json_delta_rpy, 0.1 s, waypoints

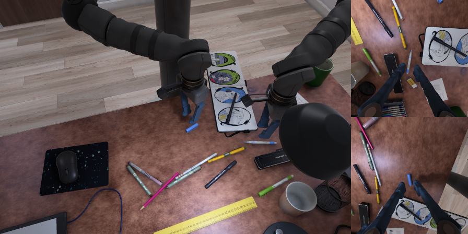R 487 134 88, 1 0 -100, -73 -69 -1, 24. L 509 372 89, 1 0 -100, -100 -9 -1, 24. Camera 979 165 772, -57 -9 -82, -15 99 -1

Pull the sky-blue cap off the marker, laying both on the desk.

{"right": {"position": {"x": -0.4, "y": 0.3, "z": 24.8}, "rotation": {"roll": -0.1, "pitch": 0.3, "yaw": 0.1}, "grip": 0.49}, "left": {"position": {"x": 0.0, "y": -0.1, "z": 24.6}, "rotation": {"roll": -0.1, "pitch": 0.1, "yaw": 0.0}, "grip": 0.55}}
